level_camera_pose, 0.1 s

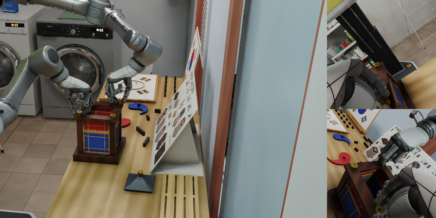R -273 644 1379, 0 100 -1, 90 0 44, 13, tips 16 36 134, 26 66 135, 6 64 135, -11 47 60. L -141 642 1489, 0 100 0, 100 0 3, 14, tips 16 -35 134, 26 -65 136, 7 -64 136, -11 -46 61. Base. Camera 842, 2 41 91, 100 -4 0
R432661595500600499590500544013t500500500i500500500m500500500r500500500 L465660622500600500600500503014t500500500i500500500m500500500r500500500 B500500500

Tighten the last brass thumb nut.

R432660595500600500573500568019t499496500i500505500m500505500 L465660623500600500595500531020t499505500i500495500m500496500
